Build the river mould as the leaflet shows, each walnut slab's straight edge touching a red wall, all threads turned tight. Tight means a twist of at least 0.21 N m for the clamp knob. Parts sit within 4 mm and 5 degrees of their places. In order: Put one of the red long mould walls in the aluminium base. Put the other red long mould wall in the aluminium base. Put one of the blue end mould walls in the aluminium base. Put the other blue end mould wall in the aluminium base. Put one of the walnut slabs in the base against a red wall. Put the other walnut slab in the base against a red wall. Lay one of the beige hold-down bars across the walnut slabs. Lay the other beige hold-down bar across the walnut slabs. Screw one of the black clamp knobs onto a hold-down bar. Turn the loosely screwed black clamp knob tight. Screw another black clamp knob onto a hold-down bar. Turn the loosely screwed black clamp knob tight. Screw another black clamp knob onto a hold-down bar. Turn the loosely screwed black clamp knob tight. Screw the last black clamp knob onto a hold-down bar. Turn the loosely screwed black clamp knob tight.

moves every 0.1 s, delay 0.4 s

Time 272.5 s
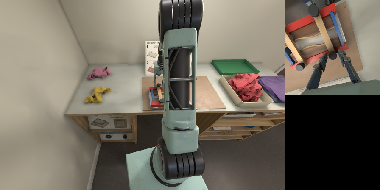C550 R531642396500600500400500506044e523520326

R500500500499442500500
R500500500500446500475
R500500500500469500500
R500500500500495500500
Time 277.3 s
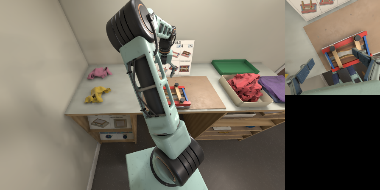C550 R531620396500600501600500490138e495523321

hold
hold
hold
hold
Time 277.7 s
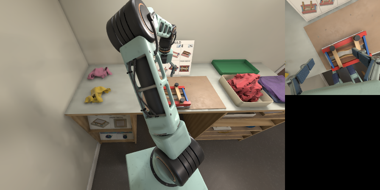C550 R531620396500600500600500490138e495522320

hold
hold
hold
hold
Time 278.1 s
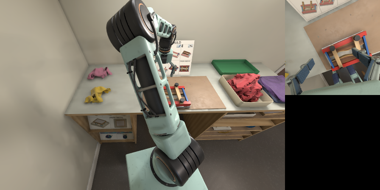C550 R531620396500600500600500490138e495522320

hold
hold
hold
hold
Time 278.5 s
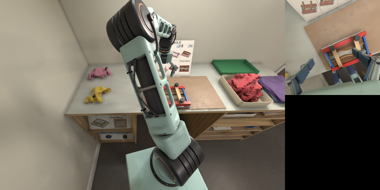C550 R531620396500600500600500490138e495522321

done
